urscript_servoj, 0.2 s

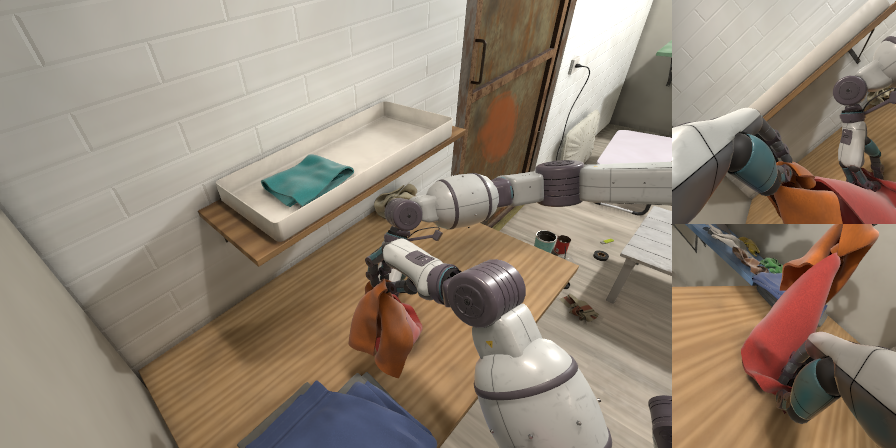R joints 100 24 -69 64 94 -65 -50, 885 -27 19, 2 0 -100, 17 98 0, 6, tips 23 49 149, 30 74 152, 6 78 152. L joints 78 33 -26 110 41 -68 9, 848 133 273, 47 -13 -87, -75 47 -47, 0, tips 22 -51 151, 31 -70 154, 6 -72 155. Torso joints 373. Base. Camera 689 638 844, 36 -71 -61, -92 -37 -11
servoj([1.7460, 0.4254, -1.2041, 1.1245, 1.6448, -1.1338, -0.8717]) # right
rq_move(241) # right
set_thumb([0.023, 0.049, 0.149]) # right
set_index([0.030, 0.074, 0.152]) # right
set_middle([0.006, 0.078, 0.152]) # right
servoj([1.3674, 0.5790, -0.4622, 1.9262, 0.7094, -1.1850, 0.1577]) # left
rq_move(255) # left
set_thumb([0.022, -0.051, 0.151]) # left
set_index([0.031, -0.070, 0.154]) # left
set_middle([0.006, -0.072, 0.155]) # left
set_torso([0.373])
set_base([0.000, 0.000, 0.0000])

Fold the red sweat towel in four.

servoj([1.7432, 0.4216, -1.2081, 1.1172, 1.6401, -1.1326, -0.8748]) # right
rq_move(232) # right
set_thumb([0.022, 0.046, 0.151]) # right
set_index([0.030, 0.075, 0.153]) # right
set_middle([0.006, 0.078, 0.153]) # right
servoj([1.3679, 0.5782, -0.4629, 1.9237, 0.7093, -1.1838, 0.1565]) # left
set_thumb([0.025, -0.077, 0.139]) # left
set_index([0.029, -0.049, 0.145]) # left
set_middle([0.007, -0.060, 0.149]) # left
